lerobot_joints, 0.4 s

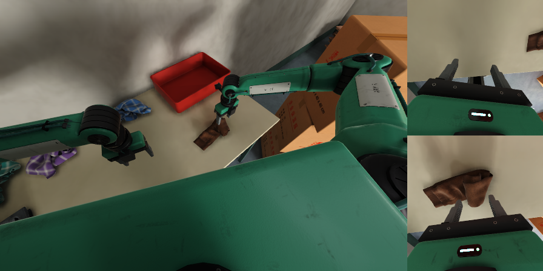R joints 81 49 -104 110 -102 71 40, 518 -226 95, -1 2 -100, 41 -91 -2, 64. L joints 76 49 -86 141 79 -93 101, 350 168 209, -1 0 -100, 15 -99 0, 79. Torso joints 709. Base. Head -14 60. Camera 120 -16 683, 48 -12 -87, -25 -97 0
{"right_j1.pos": 81.1, "right_j2.pos": 48.8, "right_j3.pos": -104.4, "right_j4.pos": 110.0, "right_j5.pos": -102.5, "right_j6.pos": 71.3, "right_j7.pos": 39.7, "right_grip.pos": 59, "left_j1.pos": 75.8, "left_j2.pos": 48.7, "left_j3.pos": -85.9, "left_j4.pos": 141.4, "left_j5.pos": 79.4, "left_j6.pos": -93.1, "left_j7.pos": 100.8, "left_grip.pos": 72, "t1.pos": 709.5, "forward.pos": 0.0, "left.pos": 0.0, "turn_left.pos": 0.0, "pan.pos": -14.2, "tilt.pos": 60.1}

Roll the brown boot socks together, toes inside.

{"right_j1.pos": 75.8, "right_j2.pos": 53.0, "right_j3.pos": -102.0, "right_j4.pos": 104.5, "right_j5.pos": -94.6, "right_j6.pos": 63.2, "right_j7.pos": 31.6, "right_grip.pos": 59, "left_j1.pos": 75.8, "left_j2.pos": 48.8, "left_j3.pos": -85.9, "left_j4.pos": 141.4, "left_j5.pos": 79.4, "left_j6.pos": -93.1, "left_j7.pos": 100.8, "left_grip.pos": 72, "t1.pos": 709.4, "forward.pos": 0.0, "left.pos": 0.2, "turn_left.pos": 0.0, "pan.pos": -14.2, "tilt.pos": 60.1}
